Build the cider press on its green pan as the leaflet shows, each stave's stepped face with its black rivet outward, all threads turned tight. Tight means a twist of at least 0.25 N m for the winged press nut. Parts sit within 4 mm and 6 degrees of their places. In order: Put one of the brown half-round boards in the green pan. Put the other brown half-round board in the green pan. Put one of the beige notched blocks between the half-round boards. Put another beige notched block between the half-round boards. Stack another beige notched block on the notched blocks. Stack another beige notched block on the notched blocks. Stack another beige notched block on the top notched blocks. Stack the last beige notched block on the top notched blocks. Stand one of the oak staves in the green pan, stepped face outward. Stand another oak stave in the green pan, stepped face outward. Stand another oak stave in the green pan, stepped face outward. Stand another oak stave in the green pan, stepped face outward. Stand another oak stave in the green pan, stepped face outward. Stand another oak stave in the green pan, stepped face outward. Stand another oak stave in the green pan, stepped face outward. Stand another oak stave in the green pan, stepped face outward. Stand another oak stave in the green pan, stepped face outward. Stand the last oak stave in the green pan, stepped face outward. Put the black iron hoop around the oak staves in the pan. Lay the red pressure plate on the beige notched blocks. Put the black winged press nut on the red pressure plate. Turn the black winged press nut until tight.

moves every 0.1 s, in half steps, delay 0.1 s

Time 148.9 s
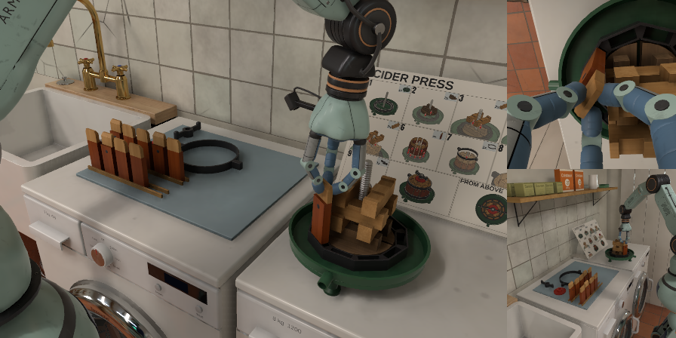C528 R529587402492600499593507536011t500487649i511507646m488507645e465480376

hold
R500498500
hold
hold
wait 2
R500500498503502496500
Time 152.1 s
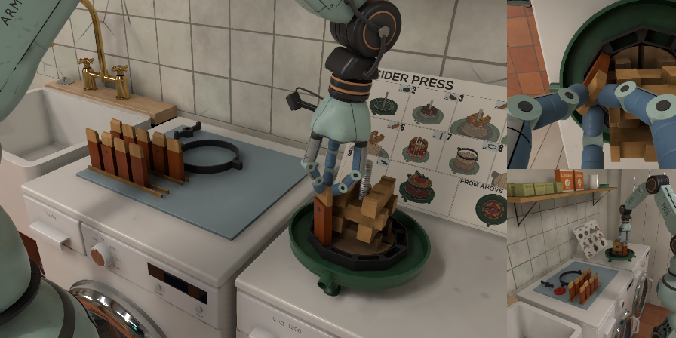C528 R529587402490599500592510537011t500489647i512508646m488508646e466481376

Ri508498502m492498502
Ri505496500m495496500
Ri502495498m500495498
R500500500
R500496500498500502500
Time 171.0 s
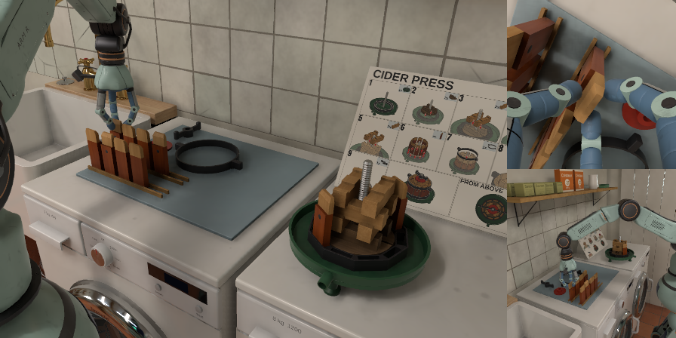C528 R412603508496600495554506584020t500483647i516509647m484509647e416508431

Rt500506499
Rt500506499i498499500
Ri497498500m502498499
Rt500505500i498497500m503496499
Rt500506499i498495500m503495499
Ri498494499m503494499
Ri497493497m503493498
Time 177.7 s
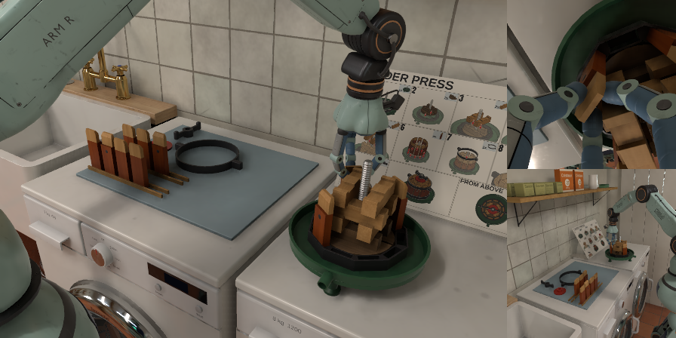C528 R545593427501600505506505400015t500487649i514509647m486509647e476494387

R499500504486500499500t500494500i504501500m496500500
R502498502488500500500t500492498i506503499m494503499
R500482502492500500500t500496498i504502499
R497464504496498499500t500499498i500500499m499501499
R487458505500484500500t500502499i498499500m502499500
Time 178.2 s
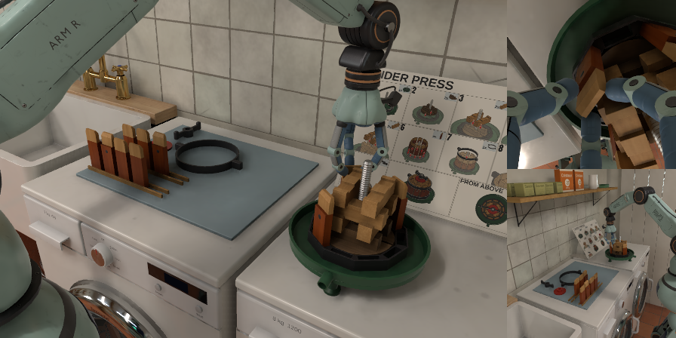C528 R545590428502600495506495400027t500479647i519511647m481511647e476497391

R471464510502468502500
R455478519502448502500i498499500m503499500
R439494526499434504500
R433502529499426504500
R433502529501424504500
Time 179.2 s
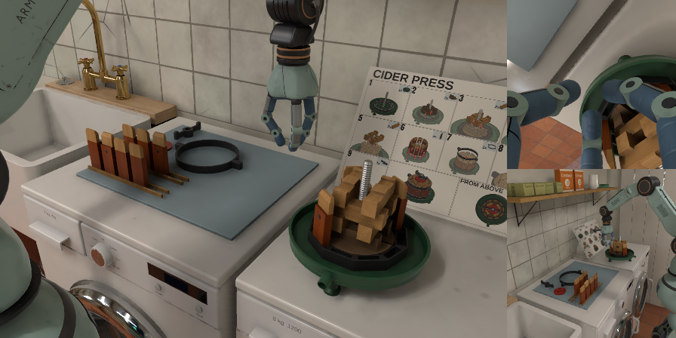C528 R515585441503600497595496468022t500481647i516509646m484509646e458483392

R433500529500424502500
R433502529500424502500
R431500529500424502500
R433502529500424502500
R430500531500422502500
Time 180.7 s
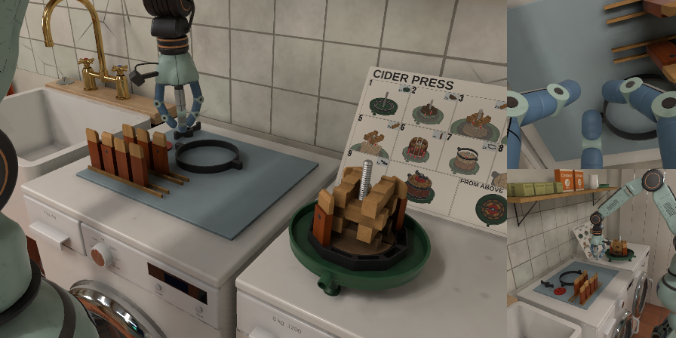C528 R459586466504600502470500595022t500481647i516509646m484509646e433476397

R431502529498422500500
R433500529498424500500
R433502529500424500500
R433502529500424498500
R433502529500422498500
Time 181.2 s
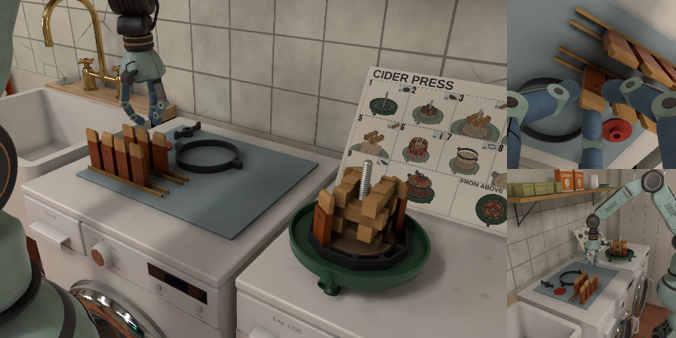C528 R440586474504600503413502550022t500481647i516509646m484509646e427477401

R433502527498424498500
R433502527498424498500
R432500531500424498500
R433500529500424498500
R431502529498422498500
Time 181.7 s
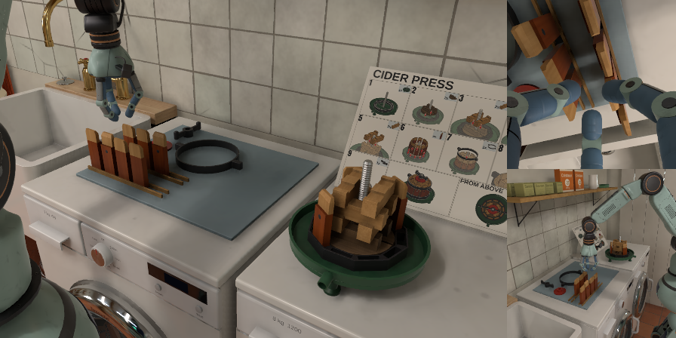C528 R423586482504600504401505486022t500481647i516509646m484509646e419479405

R433502527498426498500
R437504528498428498500
R444512523500436498500
R453522519500448498500
R471532512500466498500
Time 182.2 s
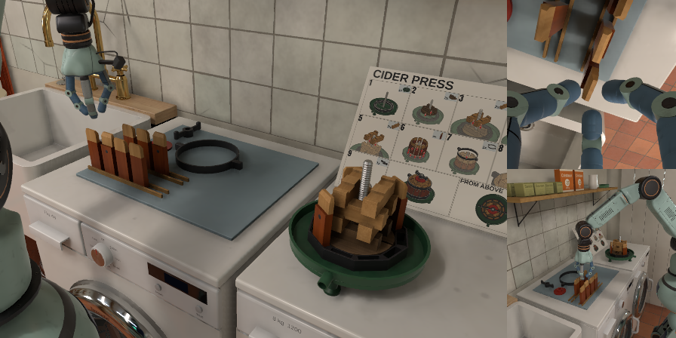C528 R404588490504600506436507423022t500481647i516509646m484509646e412483411

R486538507500484500500
R496526501
R500510500500498500500
hold
hold
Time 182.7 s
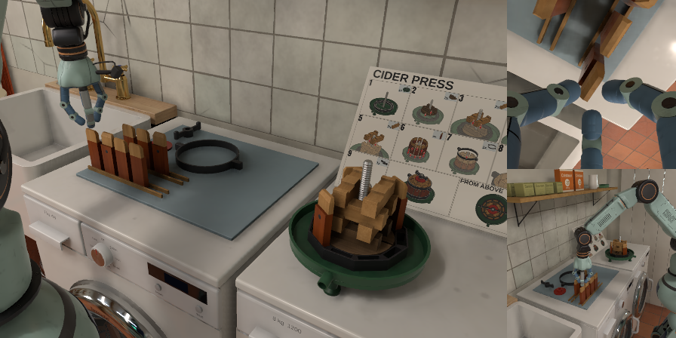C528 R401595491504600506446507416022t500481647i516509646m484509646e410487415

R500518500t500496500i504502500m496502500
R500536500
R500540500
R500534500502500500500
R500518500
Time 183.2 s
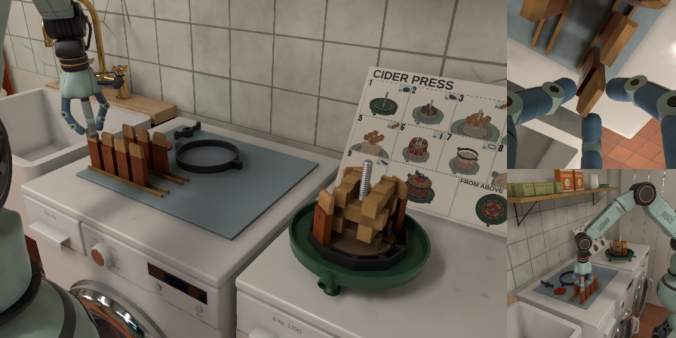C528 R401602491504600506446507416029t500477647i520511646m481511646e409489417

hold
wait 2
Rt500505501i497498501m503498501
hold
hold
Rt500506500i496498500m504498500
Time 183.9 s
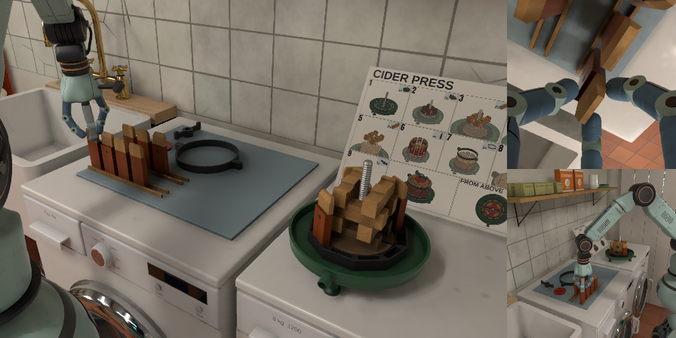C528 R401603491504600507446508416026t500480648i519510647m482511647e409490418

Rt500507499i496498499m504498499
Rt500507498
Rt500509497
Rt500509497i496498499m503497499
Ri495496498m504495498
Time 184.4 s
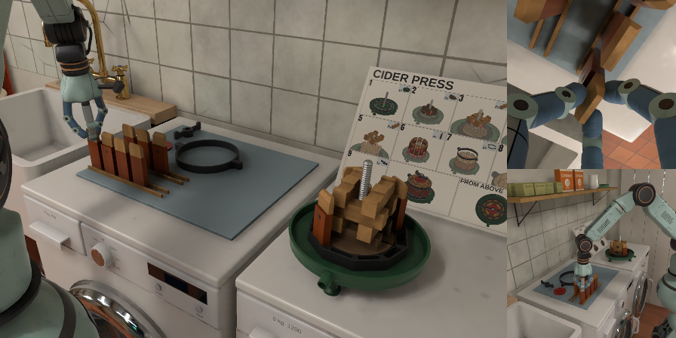C528 R401603491504600507446508416016t500487647i515509647m486509647e409490418

Ri496494498
Ri496492497m503492498
Ri496491497m503492498
R500498500t500506497m503492497
R500484500
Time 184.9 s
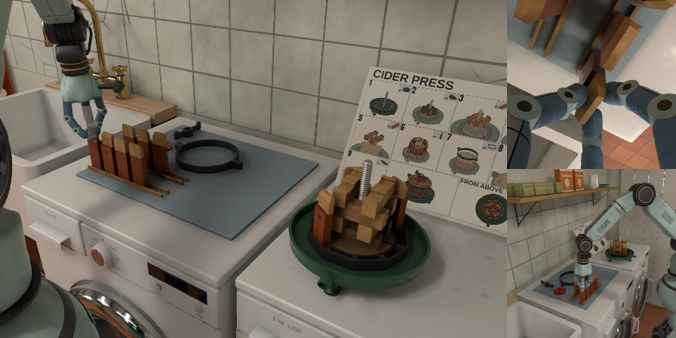C528 R401603491504600507446508416014t500488648i513509647m486509647e409490418

R500468500
R498448500
R498430500
R500412498
R505400497500504502500
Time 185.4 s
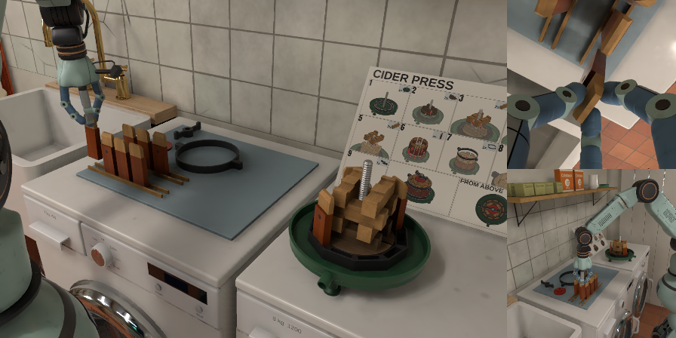C528 R401592491504600507446508416013t500487648i513507647m486507647e410486413

R522394484498512502500
R541400468498520502500
R566428446498532502500
R586458430498542502500
R593486425498546502500
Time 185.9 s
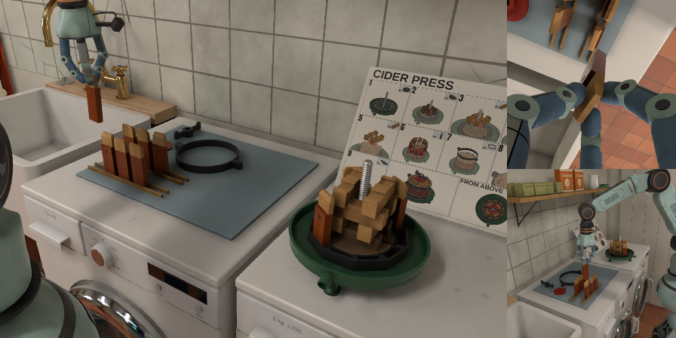C528 R410566484503600506433507426013t500487648i513507647m486507647e415475399

R598502422498548502500
R598510422496548501500
R600512421496548501500
R600512421498548502500
R596510422496546499500
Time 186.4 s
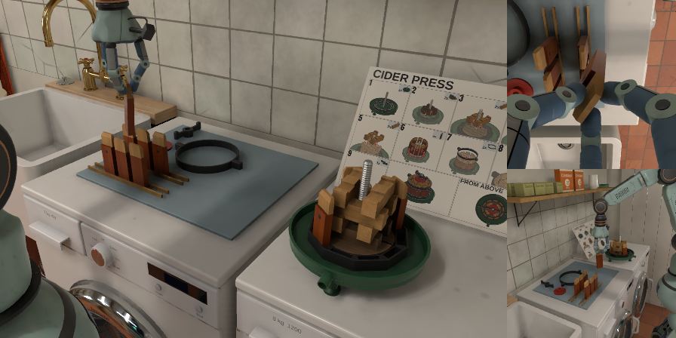C528 R436566462502600503408503462013t500487648i513507647m486507647e423467383

R598510420496548499500
R598510422496548499500
R598510422496548499500
R598512422496546499500
R600512423496548497500
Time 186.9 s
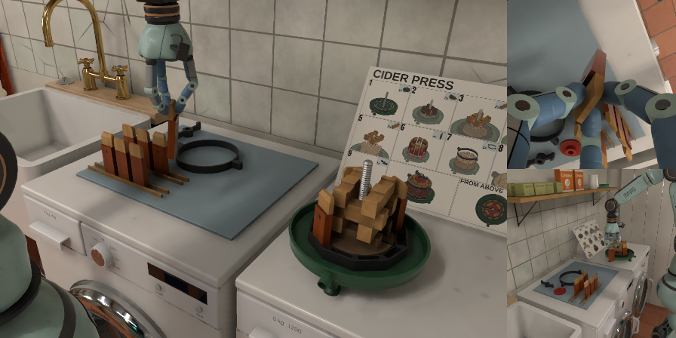C528 R463569440502600500400502506013t500487648i513507647m486507647e427465373

R600512421496548497500
R598510422496546497500
R598510422495548497500
R600510421495548497500
R602512421496548497500
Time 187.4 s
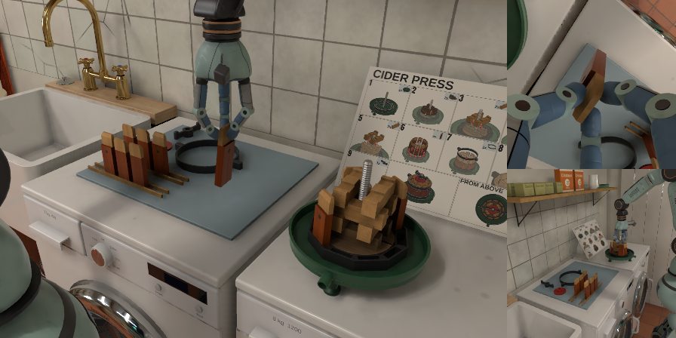C528 R489571418501600497413503549013t500487648i513507647m486507647e433465370

R602512419497548495500
R602512421495548495500
R600512423495548495500
R598512422495546495500
R600512421495548495500
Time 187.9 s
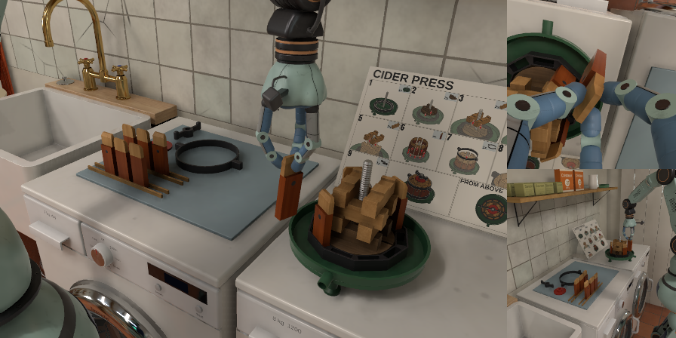C528 R513574398501600494440505580013t500487648i513507647m486507647e447469370

R601514425497548495500
R602522439497548495500
R595528464495546495500
R567534510495534495500
R539536549497520495500
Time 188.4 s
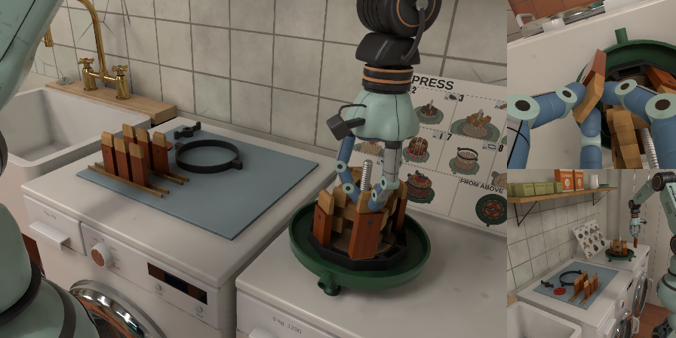C528 R542579378500600490486510598013t500487648i513507647m486507647e466479368

R515530558498508498500
R502520547
R499510526
hold
hold
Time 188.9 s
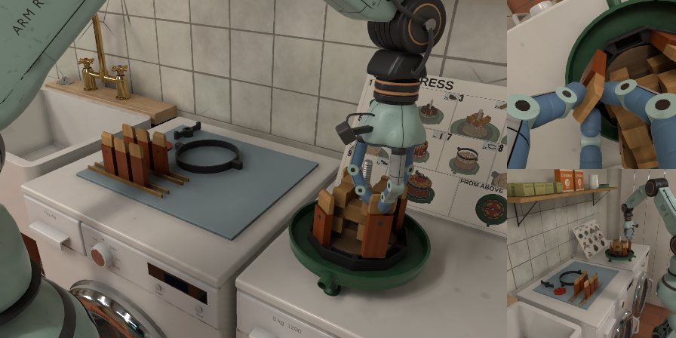C528 R547585389500599489495511599013t500487648i513507647m486507647e473486374

hold
hold
R500504502502500500500
R500504502504500501500
R500504502
R500502502502500500500
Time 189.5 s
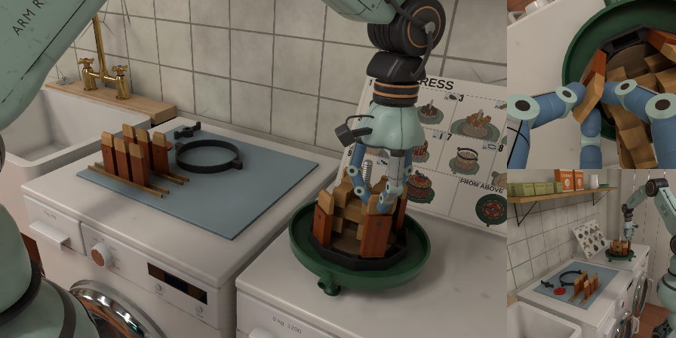C528 R547586390500600490495510599013t500487648i513507647m486507647e473486374

R499502504504498501500
R499504504
R500508502502500500500
R500510500
R500510498
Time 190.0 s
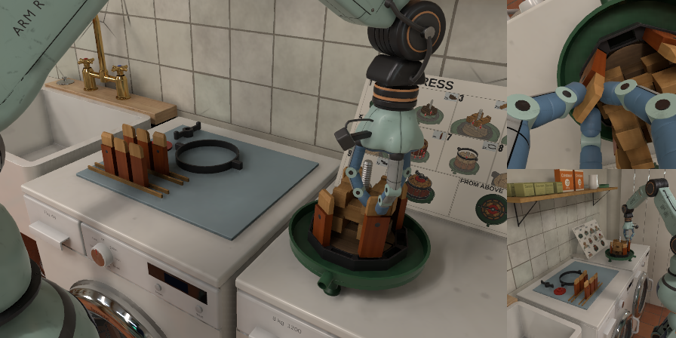C528 R547587390500600493494507600013t500487648i513507647m486507647e473486374

R500510500
R500512500
R500512500
R500510500
R500510500
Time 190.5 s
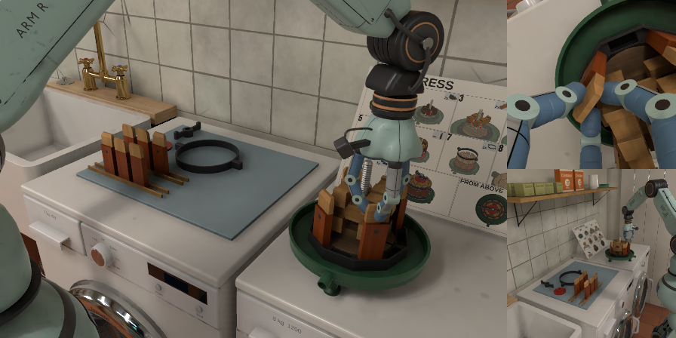C528 R547591390500600493494507600013t500487648i513507647m486507646e475487374

R500510500
R500510500
R500510500
R500510500
hold
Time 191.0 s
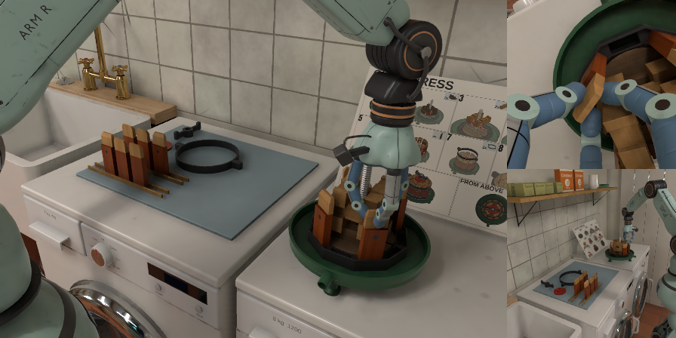C528 R547593390500600493494507600013t500487648i513507647m487507646e475488374

hold
R500500500
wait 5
R500500498502500500500t500504498i501500500m500501500
R500500498506500501500t500501500i500501500m501500500
R501500496512500500500t500498500i502501500m498501500
R501500496514500501500t500495500i503501500m496501500
R499500496514500501500t500495500i504501500m495501500
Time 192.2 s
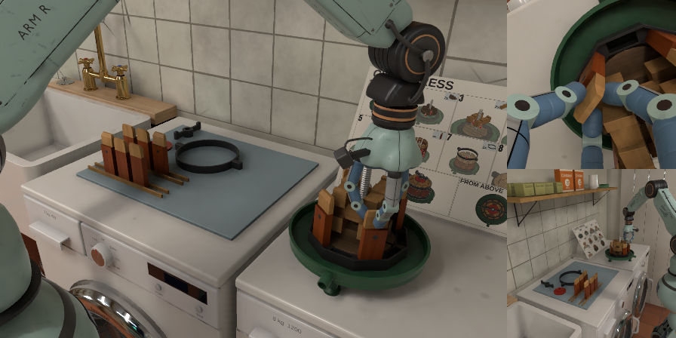C528 R547593390500600498494502600015t500486648i513509647m486509647e476488373

R501498496512500500500t500496500
R500482498508500500500i503500500
R500464500m498500500
R495444505m499500500
R485438513500498500500t500498500i499500500m502499500
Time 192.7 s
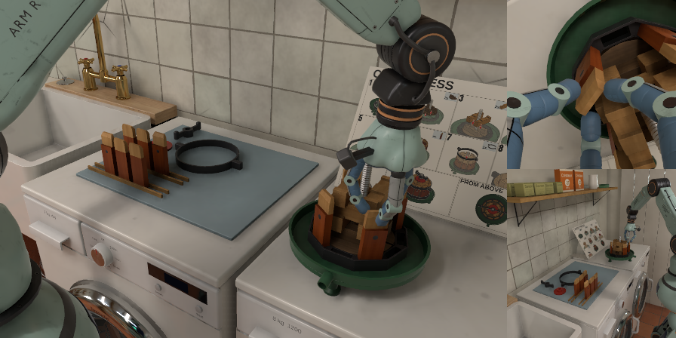C528 R547589390499600506494494600025t500481648i518510647m481510647e474485370

R458452536500496500500t500499499i498499500m503499500
R432474562500492500500t500500499
R417492575500490498500t500501499
R412502580500490498500
R410506580500490498500t500501500
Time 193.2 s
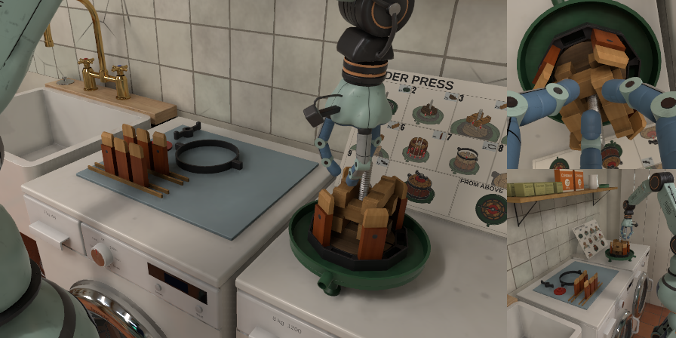C528 R534579402500600506489494599022t500480647i516509647m484509647e462477373

R407508583502490498500
R410508581502490498500t500501500
R410508581500490498500
R412506580500490500500
R412506582502490500500
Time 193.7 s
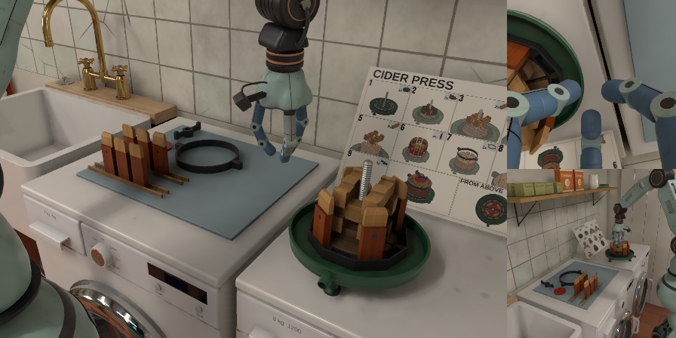C528 R509581425503600507479494598021t500481647i516509647m484509647e448472379

R410508581502490498500
R408508581502490498500
R410508580502490498500
R412508580500490498500
R412508582500490498500
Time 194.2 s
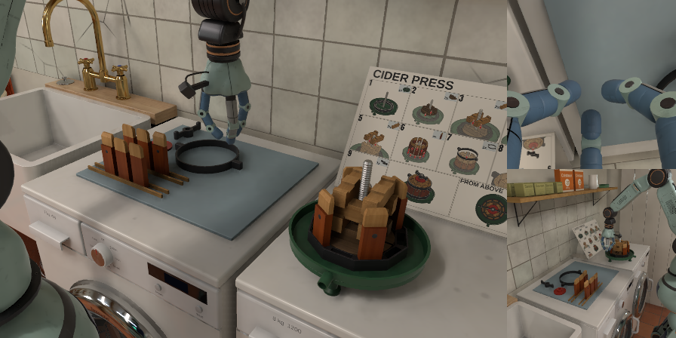C528 R484583448504600508470494595021t500481647i516509647m484509647e440472386

R409508583502490498500
R410508580502490498500
R410508581502490500500
R412508580500490500500
R417508575500490498500
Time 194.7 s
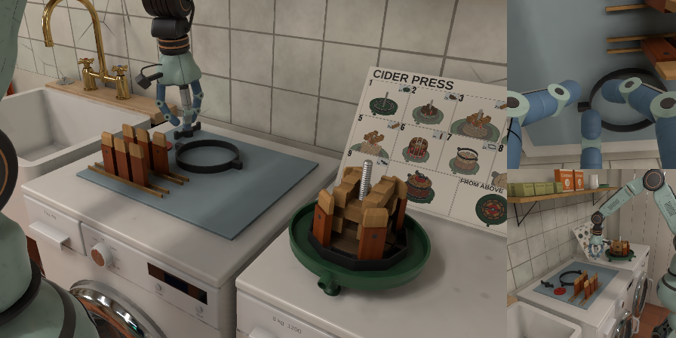C528 R459586470505599508461494592021t500481647i516509647m484509647e433476397

R429516565502492498500
R445528550502494498500
R470536528502496500500
R490536510
R498524502
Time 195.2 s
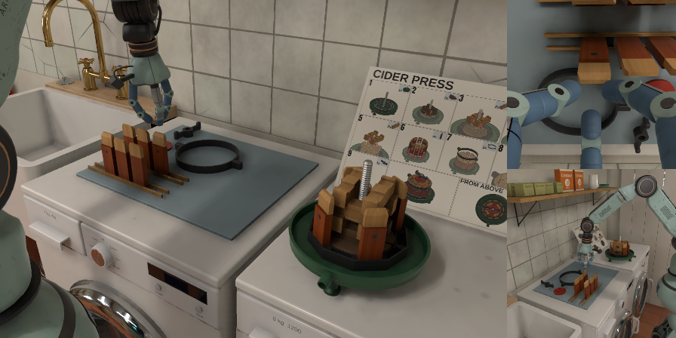C528 R443591486507599509455495589021t500481647i516509647m484509647e427483409

hold
hold
hold
hold
hold
R500518498t500496500i504503500m496503500
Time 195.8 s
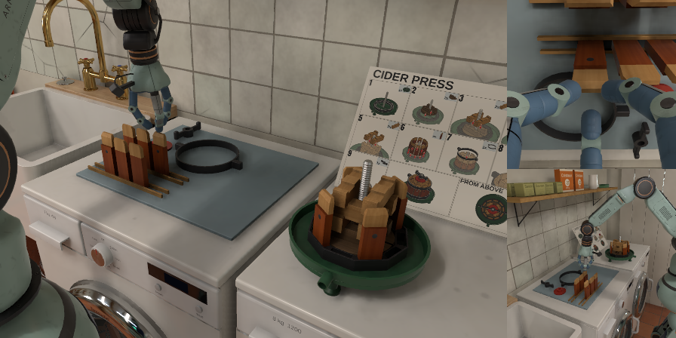C528 R442594486506599510455494589021t500481647i516509647m484509647e427484410

R502538498498498500500
R502542498
R500534500
R500518500
hold
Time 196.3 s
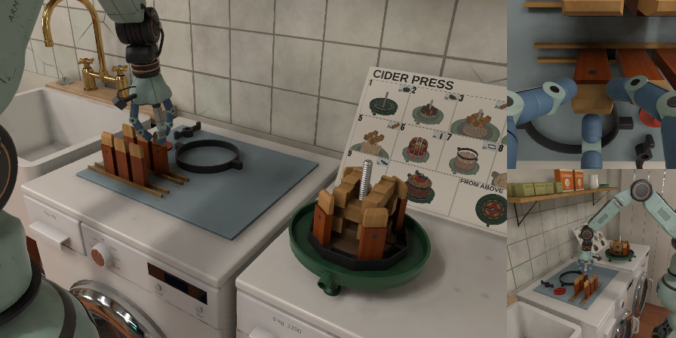C528 R443602486506599509454495589030t500478647i520512647m480512647e428487413

hold
Rt500508500i495497501m505497501
hold
Rt500508499i495497500m505497500
Ri494497499m507496498
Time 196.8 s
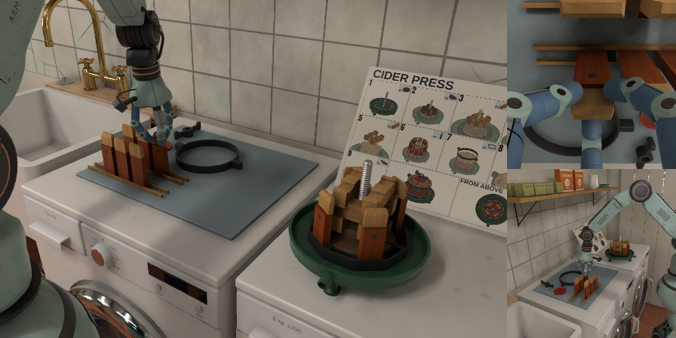C528 R443603486506599509454495589020t500484647i517510648m483510648e428487414

Rm508495498
Ri497498499m508495497
Ri497498499m508495497
Rt500501501i495498498
Rt500502500i493498497m508496496
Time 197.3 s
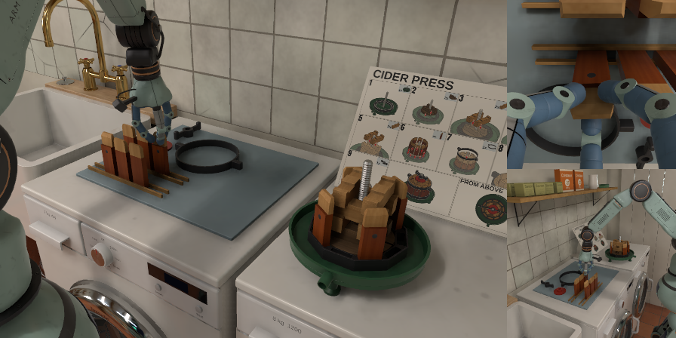C528 R443603486506599509454495589013t500486647i514507647m488507647e428487414

Rt500503500i492498496
Rt500504499i491499496
Ri491501496
R500498500
R500484500
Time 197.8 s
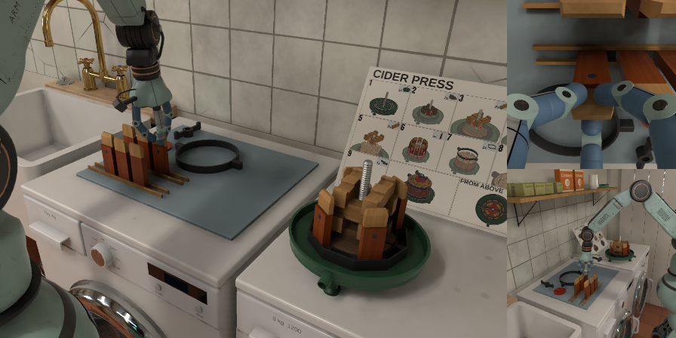C528 R443603486506599509454495589010t500487647i510506646m487507647e428487414

R501470496
R514464482
R532464466
R551474443
R567484422
